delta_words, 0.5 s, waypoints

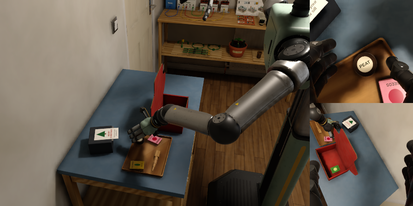R 179 408 1274, -70 59 -40, -69 -41 59, 126, tips 0 -75 145, 23 74 147, 0 74 147, -23 74 147. L -89 918 953, -55 78 32, 70 22 68, 76, tips 0 48 145, 23 -45 146, 0 -45 147, -23 -46 147. Base. Camera 977, -1 61 79, 100 1 0

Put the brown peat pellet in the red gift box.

R right 1 up 1 near 1 L down 3 away 1 tipaway 0 close 1t500500500i500501500m500500500r500500500 B500500500
